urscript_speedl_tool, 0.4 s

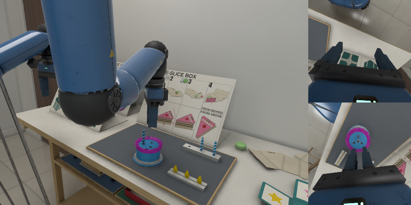R 4 265 620, 0 100 1, -16 -1 99, 19. L -376 226 754, 0 100 0, -92 0 40, 94. Base. Camera 413, 1 30 95, 100 -4 0

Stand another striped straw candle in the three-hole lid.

speedl(in_tool([-0.211, 0.003, 0.055, 0.00, 0.00, 0.00]), a=5) # right
rq_move(204) # right
speedl(in_tool([0.000, 0.000, 0.000, 0.00, 0.00, 0.00]), a=5) # left
rq_move(0) # left
set_base([0.000, 0.000, 0.000])
